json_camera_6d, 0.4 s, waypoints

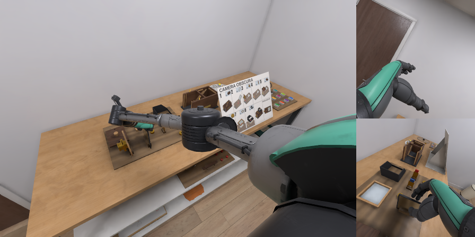R -168 44 758, -16 52 84, 87 -33 37, 25, tips 15 27 124, 24 67 125, 6 67 125, -10 40 66, -22 39 60. L -586 -23 1, 27 -52 81, 84 53 6, 96, tips 15 12 123, 21 -106 124, 4 -106 125, -13 -107 122, -28 -104 102. Base. Head -30 41. Camera 667, 0 -75 -66
{"right": {"position": [-0.168, 0.044, 0.758], "rotation": [-0.467, -0.789, 0.399, 0.870, -0.329, 0.368], "gripper": 0.025, "thumb": [0.015, 0.027, 0.124], "index": [0.024, 0.067, 0.125], "middle": [0.006, 0.067, 0.125], "ring": [-0.010, 0.040, 0.066], "little": [-0.022, 0.039, 0.060]}, "left": {"position": [-0.586, -0.023, 0.001], "rotation": [0.463, -0.670, -0.580, 0.844, 0.534, 0.056], "gripper": 0.096, "thumb": [0.015, 0.012, 0.123], "index": [0.021, -0.106, 0.124], "middle": [0.004, -0.106, 0.125], "ring": [-0.013, -0.107, 0.122], "little": [-0.028, -0.104, 0.102]}, "base": [0.000, 0.000, 0.000], "head": [-0.520, 0.717]}

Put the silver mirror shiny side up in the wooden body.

{"right": {"position": [-0.168, 0.044, 0.758], "rotation": [-0.467, -0.789, 0.399, 0.870, -0.329, 0.368], "gripper": 0.015, "thumb": [0.015, 0.032, 0.124], "index": [0.024, 0.060, 0.125], "middle": [0.006, 0.061, 0.125], "ring": [-0.010, 0.040, 0.067], "little": [-0.021, 0.039, 0.060]}, "left": {"position": [-0.586, -0.023, 0.001], "rotation": [0.463, -0.670, -0.580, 0.844, 0.534, 0.056], "gripper": 0.096, "thumb": [0.015, 0.012, 0.123], "index": [0.021, -0.106, 0.124], "middle": [0.004, -0.106, 0.125], "ring": [-0.013, -0.107, 0.122], "little": [-0.028, -0.104, 0.102]}, "base": [0.000, 0.000, 0.000], "head": [-0.517, 0.715]}
